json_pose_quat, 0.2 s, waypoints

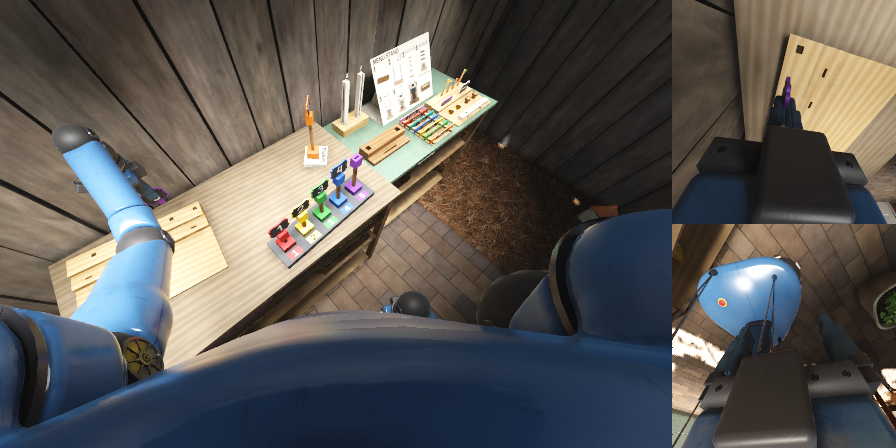R 150 -204 751, 1 0 -100, 0 -100 0, 94. L 604 522 952, 3 -5 -100, -87 -49 0, 4. Base. Camera 94 -9 1544, 47 -7 -88, -14 -99 0
{"right": {"position": [0.150, -0.204, 0.751], "rotation": [0.000, -1.000, 0.001, -0.003], "gripper": 0.094}, "left": {"position": [0.604, 0.522, 0.952], "rotation": [0.014, 0.862, -0.506, 0.028], "gripper": 0.004}, "base": [0.000, 0.000, 0.000]}

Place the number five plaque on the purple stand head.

{"right": {"position": [0.150, -0.204, 0.750]}, "left": {"position": [0.632, 0.476, 0.954], "rotation": [0.016, 0.864, -0.502, 0.034], "gripper": 0.000}}
